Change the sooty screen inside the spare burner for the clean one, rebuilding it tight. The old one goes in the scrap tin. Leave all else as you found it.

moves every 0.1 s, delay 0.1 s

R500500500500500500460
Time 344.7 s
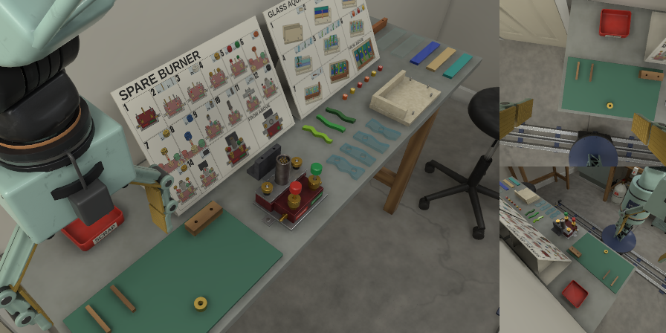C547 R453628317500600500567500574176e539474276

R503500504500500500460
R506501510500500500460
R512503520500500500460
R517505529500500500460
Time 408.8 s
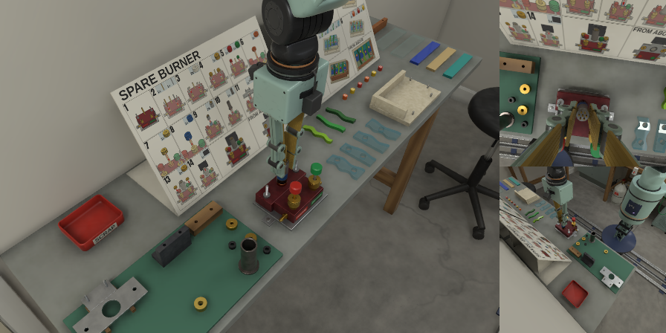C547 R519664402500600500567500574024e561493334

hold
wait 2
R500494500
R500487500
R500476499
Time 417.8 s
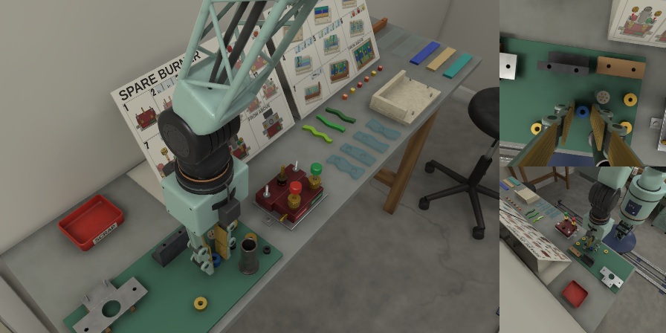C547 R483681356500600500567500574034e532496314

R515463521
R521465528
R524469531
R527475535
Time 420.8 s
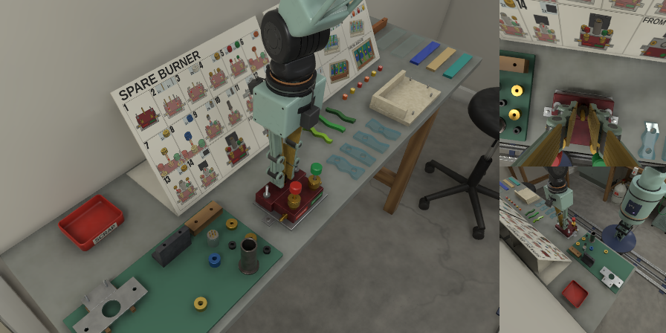C547 R519673402500600500567500574023e558497338

R500476500
R499468500
R500458499
R498453499
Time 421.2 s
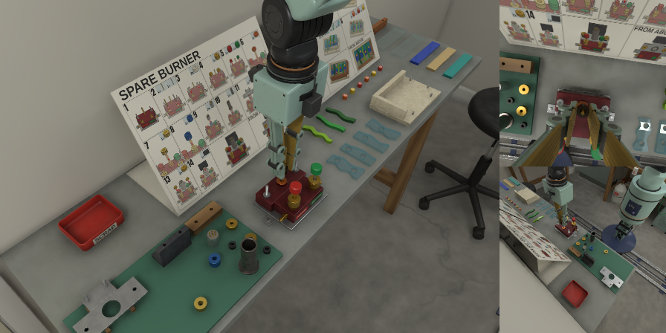C547 R519663402500600500567500574023e561492333

R487457494
R474466489
R462483484
R455496481
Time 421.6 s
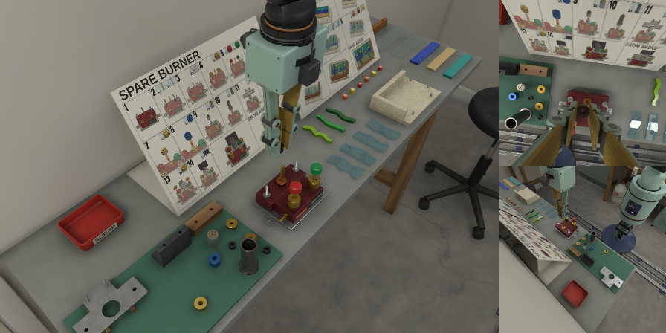C547 R513645400500600500567500574023e563484324

R452506480
R452509481
R452511483
R452514485
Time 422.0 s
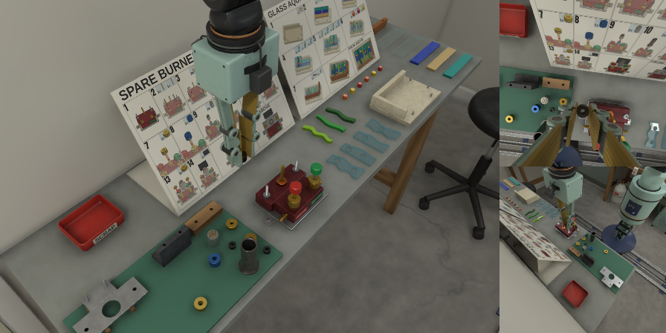C547 R494646391502600500567499574023e551487320

R452514486
R452515487
R451516488
R452518489
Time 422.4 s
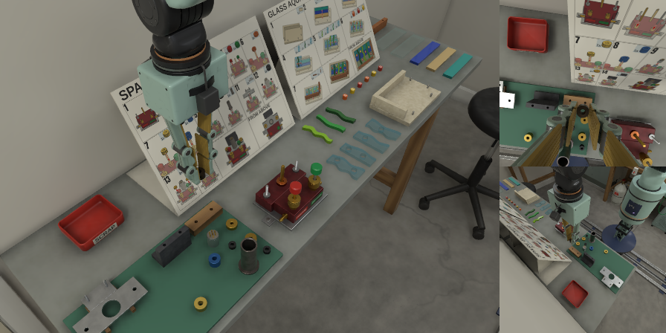C547 R473651385502600500567499574023e538495319

R452518490
R452518492
R451519494
R452520494
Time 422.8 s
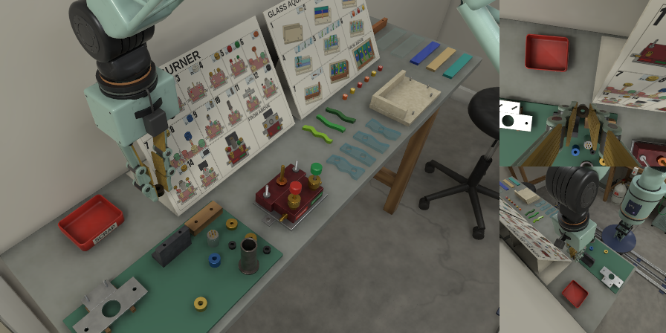C547 R452659380502600500567499574023e524506318

R452520496
R452520496
R455519498
R461518499
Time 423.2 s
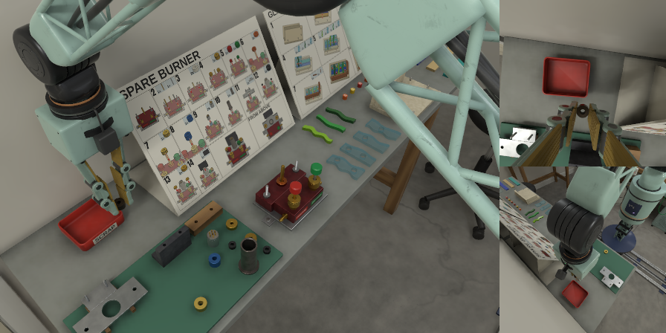C547 R431667378502600499567499574023e510521318

R470514500
R478512501
R489506501
R497502501
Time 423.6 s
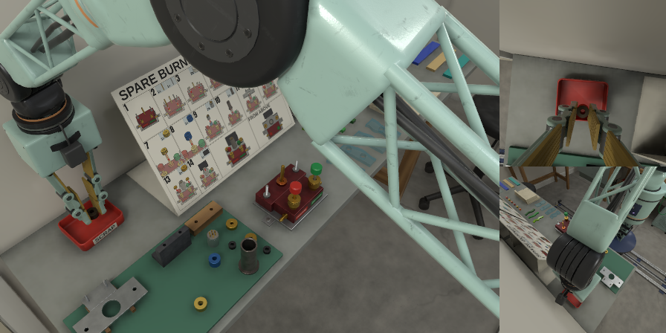C547 R418673377502600499567499574023e502533319

hold
hold
R500508501
R500516501
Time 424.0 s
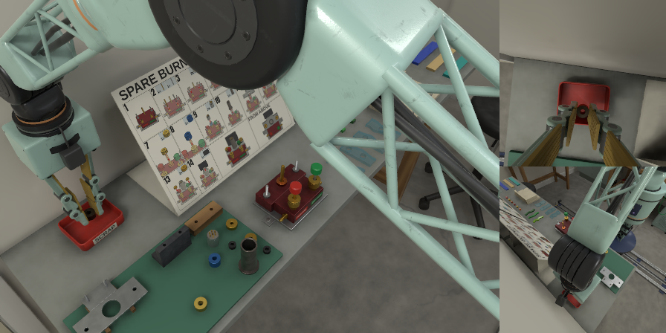C547 R417674378500600500567500574023e502532319

R500521501
R500518500
R500513500
R500508500501500501511
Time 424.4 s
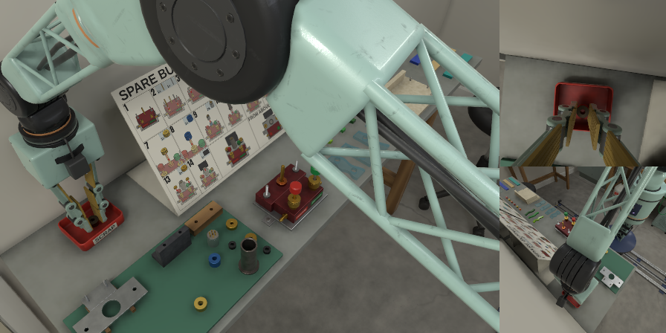C547 R417681378500600500567500574023e500537320

R500503500
R500501499500500500500
hold
R500500500
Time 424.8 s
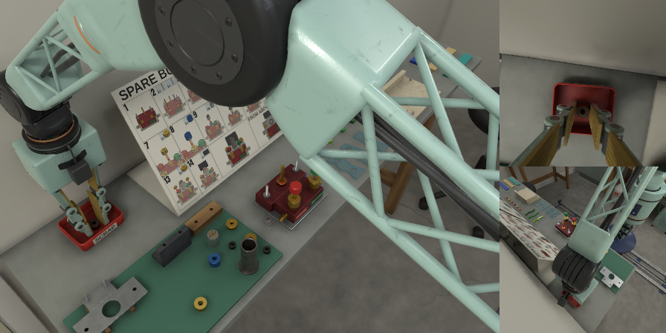C547 R417683378500600500567500574034e500537320

hold
hold
hold
R502488499
